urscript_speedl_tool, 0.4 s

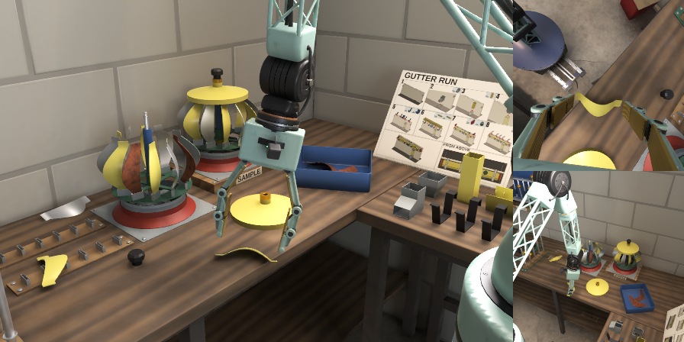R -14 532 932, -22 97 -14, -97 -19 17, 121. Base. Camera 1371, 0 38 92, 100 1 0

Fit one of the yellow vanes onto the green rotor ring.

speedl(in_tool([-0.015, -0.028, -0.034, -0.48, 0.10, 0.10]), a=5)
rq_move(117)
set_base([0.000, 0.000, 0.000])
